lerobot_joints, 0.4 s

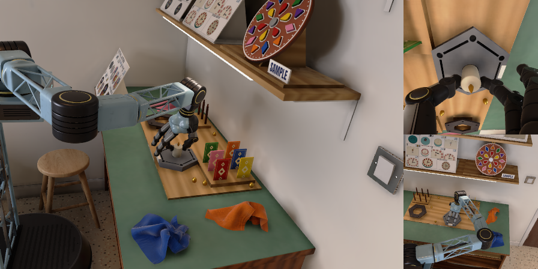R joints 66 92 87 105 100 -82 35, 675 -121 78, -5 24 -97, -100 -5 4, 31, tips 0 -29 175, 30 95 176, 0 26 177, -30 95 176. Torso joints 564. Base. Camera 356 -1284 748, 30 84 -45, 95 -28 12
{"j1.pos": 66.2, "j2.pos": 91.8, "j3.pos": 87.3, "j4.pos": 104.6, "j5.pos": 100.2, "j6.pos": -81.6, "j7.pos": 34.8, "grip.pos": 20, "thumb_x.pos": 0.0, "thumb_y.pos": -28.6, "thumb_z.pos": 174.9, "index_x.pos": 30.3, "index_y.pos": 95.0, "index_z.pos": 175.9, "middle_x.pos": 0.0, "middle_y.pos": 25.7, "middle_z.pos": 177.1, "ring_x.pos": -30.3, "ring_y.pos": 95.0, "ring_z.pos": 175.9, "t1.pos": 563.8, "forward.pos": 0.0, "left.pos": 0.0, "turn_left.pos": 0.0}

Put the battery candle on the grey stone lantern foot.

{"j1.pos": 63.3, "j2.pos": 88.6, "j3.pos": 84.3, "j4.pos": 106.6, "j5.pos": 95.6, "j6.pos": -82.0, "j7.pos": 40.3, "grip.pos": 11, "thumb_x.pos": 0.0, "thumb_y.pos": -8.6, "thumb_z.pos": 167.7, "index_x.pos": 30.3, "index_y.pos": 94.8, "index_z.pos": 176.0, "middle_x.pos": 0.0, "middle_y.pos": -4.3, "middle_z.pos": 165.1, "ring_x.pos": -30.3, "ring_y.pos": 94.8, "ring_z.pos": 176.0, "t1.pos": 563.8, "forward.pos": 0.0, "left.pos": 0.0, "turn_left.pos": 0.0}
